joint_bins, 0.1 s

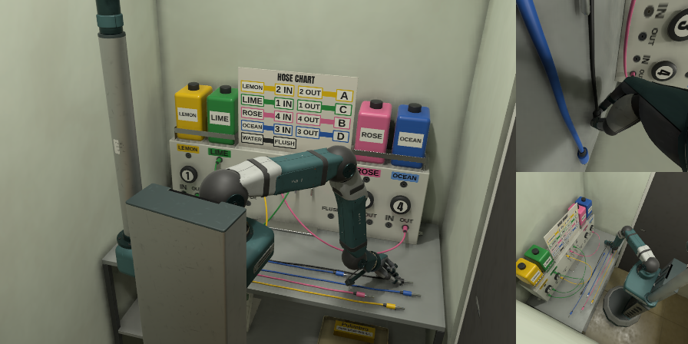R joints 32 85 85 -50 -63, 578 -355 13, 18 -75 -64, 97 23 1, 3, tips 14 31 124, 16 55 126, 7 44 68. Torso joints 820. Base. Camera -816 -519 1072, 80 39 -45, 45 -89 1

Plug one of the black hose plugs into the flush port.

129 124 134 125 127 0 128 128 128 128 128 128 128 128 127 128 128 128 128
